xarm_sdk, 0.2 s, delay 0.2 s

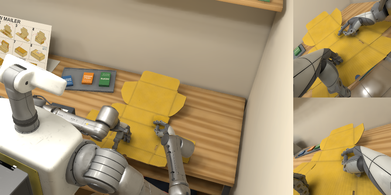R 643 -140 815, -8 81 -58, 99 10 0, 0, tips 27 85 102, 32 117 131, 5 44 69, -11 40 63. L 502 -55 830, -22 -8 -97, -98 1 22, 90, tips 10 3 133, 25 -104 136, 7 -102 134, -11 -105 131. Base. Camera -461 -587 2111, 68 30 -67, 45 -89 6
right.set_servo_cartesian([643.1, -140.2, 815.3, 179.5, -54.8, 96.1])
right.set_gripper_position(0)
right.move_thumb(27.2, 85.3, 101.8)
right.move_index(32.2, 117.3, 131.1)
right.move_middle(5.5, 43.7, 69.0)
right.move_ring(-10.8, 40.4, 63.1)
left.set_servo_cartesian([501.7, -54.6, 829.7, 167.3, -4.4, -89.4])
left.set_gripper_position(736)
left.move_thumb(9.9, 2.7, 133.3)
left.move_index(24.7, -104.1, 135.7)
left.move_middle(6.6, -102.5, 134.4)
left.move_ring(-11.3, -105.4, 131.3)
base.move(0.0, 0.0, 0.0)

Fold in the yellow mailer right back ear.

right.set_servo_cartesian([623.4, -168.4, 842.9, 180.0, -54.9, 95.7])
right.move_thumb(27.0, 84.6, 101.5)
right.move_index(30.6, 117.3, 131.0)
right.move_middle(5.7, 43.9, 68.8)
right.move_ring(-10.9, 40.6, 63.3)
left.set_servo_cartesian([497.9, -54.3, 814.4, 163.9, -4.7, -89.4])
left.set_gripper_position(812)
left.move_thumb(9.8, 3.0, 133.7)
left.move_index(24.4, -104.7, 135.9)
left.move_middle(8.2, -120.5, 136.0)
left.move_ring(-11.3, -105.4, 131.4)
base.move(0.1, 0.0, 0.0)
